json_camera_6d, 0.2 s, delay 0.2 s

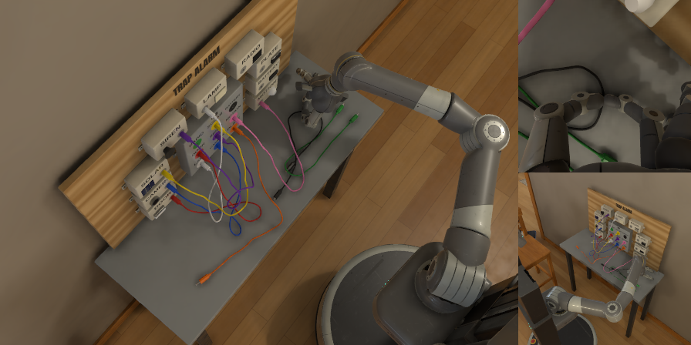R 142 -195 1691, -40 28 87, 7 -94 33, 0, tips 0 -13 158, 30 124 157, 0 7 161, -30 125 157. Base. Camera 1490, 3 -38 -92
{"arm": {"position": [0.142, -0.195, 1.691], "rotation": [-0.915, -0.197, -0.352, 0.074, -0.940, 0.333], "gripper": 0.000, "thumb": [0.000, -0.013, 0.158], "index": [0.030, 0.124, 0.157], "middle": [0.000, 0.007, 0.161], "ring": [-0.030, 0.125, 0.157]}, "base": [0.000, 0.000, 0.000]}

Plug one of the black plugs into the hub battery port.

{"arm": {"position": [0.143, -0.195, 1.693], "rotation": [-0.916, -0.196, -0.351, 0.074, -0.940, 0.332], "gripper": 0.000, "thumb": [0.000, -0.009, 0.157], "index": [0.030, 0.123, 0.159], "middle": [0.000, 0.000, 0.157], "ring": [-0.030, 0.123, 0.159]}, "base": [0.000, 0.000, 0.000]}
